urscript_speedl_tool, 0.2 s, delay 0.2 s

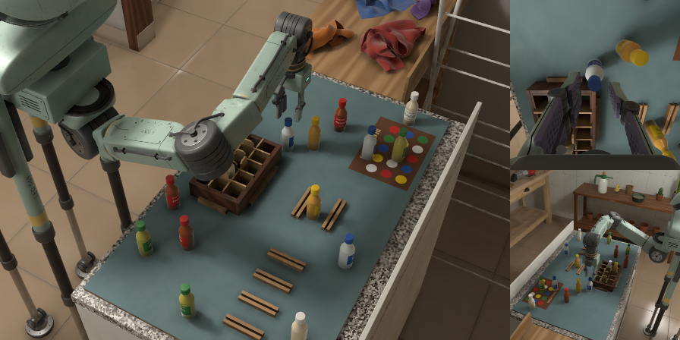R 80 1133 1218, 0 100 0, 87 0 -49, 36. Base. Camera 1273, 0 74 67, 100 0 0

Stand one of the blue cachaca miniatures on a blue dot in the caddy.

speedl(in_tool([-0.008, 0.000, 0.073, 0.00, 0.00, 0.00]), a=5)
rq_move(179)
set_base([0.000, 0.000, 0.00])
